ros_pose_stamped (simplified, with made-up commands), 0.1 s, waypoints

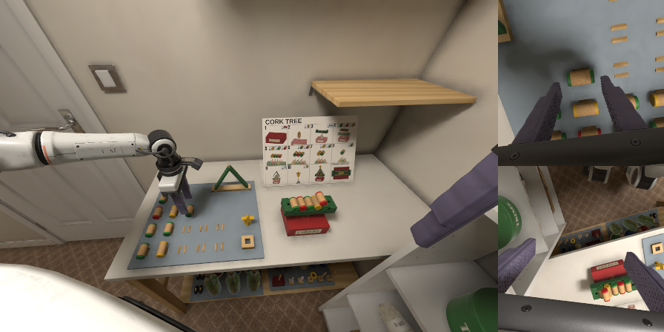R 310 -200 384, 0 0 -100, 0 100 0, 128. L 417 374 68, 0 0 -100, -91 -41 0, 57. Base. Head 20 41. Camera 149 29 570, 71 26 -66, 35 -94 0
right_pose: {position: {x: 0.3098, y: -0.2001, z: 0.3839}, orientation: {x: 0.000, y: -1.000, z: 0.000, w: 0.000}}
right_gripper: {position: 0.1280}
left_pose: {position: {x: 0.4169, y: 0.3739, z: 0.0682}, orientation: {x: 0.840, y: -0.542, z: 0.000, w: 0.000}}
left_gripper: {position: 0.0571}
base: {forward: 0.0000, left: 0.0000, turn_left: 0.000}
head: {pan: 0.354, tilt: 0.714}

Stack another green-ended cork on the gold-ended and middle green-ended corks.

right_pose: {position: {x: 0.3108, y: -0.1999, z: 0.3835}, orientation: {x: 0.000, y: -1.000, z: 0.000, w: 0.000}}
left_pose: {position: {x: 0.4182, y: 0.3733, z: 0.0283}, orientation: {x: 0.841, y: -0.541, z: -0.002, w: 0.001}}
base: {forward: -0.0002, left: 0.0000, turn_left: 0.000}
head: {pan: 0.351, tilt: 0.715}
